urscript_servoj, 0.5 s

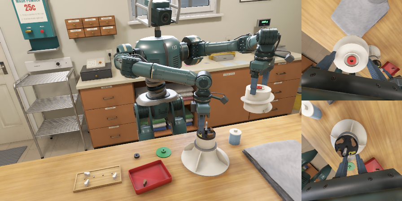R joints 98 7 -106 66 -76 81 -9, 534 -11 1034, -1 -1 -100, 91 -40 0, 25. L joints 100 35 -83 68 93 -105 -124, 561 246 1170, 0 1 -100, 37 -93 -1, 93. Torso joints 473. Base. Camera 1155 -410 1508, -87 26 -43, 32 95 -7
servoj([1.7181, 0.1159, -1.8453, 1.1511, -1.3287, 1.4164, -0.1613]) # right
rq_move(197) # right
servoj([1.7498, 0.6104, -1.4438, 1.1923, 1.6166, -1.8395, -2.1640]) # left
rq_move(40) # left
set_torso([0.473])
set_base([0.000, 0.000, 0.0000])

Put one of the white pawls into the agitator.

servoj([1.6813, 0.1181, -1.8630, 1.1523, -1.3557, 1.3773, -0.1588]) # right
rq_move(203) # right
servoj([1.7507, 0.6109, -1.4434, 1.1935, 1.6169, -1.8405, -2.1632]) # left
rq_move(59) # left
set_base([0.000, 0.000, -0.0001])
